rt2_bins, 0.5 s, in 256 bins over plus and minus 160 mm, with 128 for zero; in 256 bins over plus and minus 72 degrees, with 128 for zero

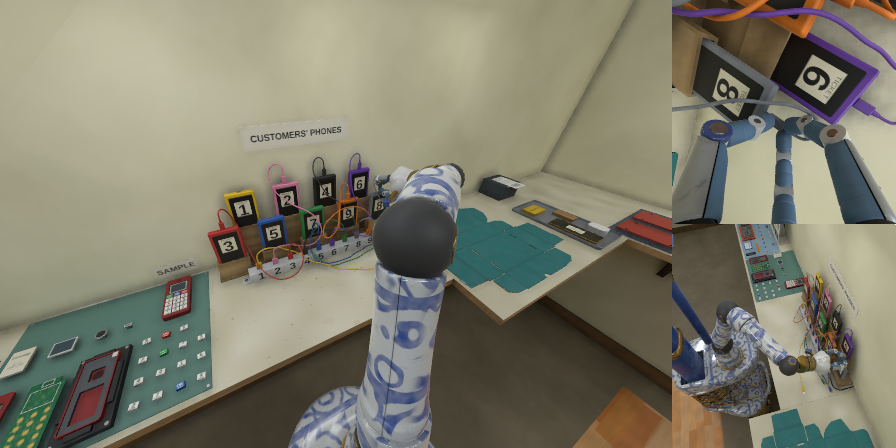R 571 -328 200, 91 2 -42, 42 -3 91, 9, tips 0 -20 145, 8 4 145, -8 4 145. Base. Head -26 35. Camera 19 112 516, 74 -36 -57, -44 -90 0

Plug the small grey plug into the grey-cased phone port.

0 128 127 122 128 128 128 254 128 128 128 128 128 128 128 128 128 128 128 128 128 128
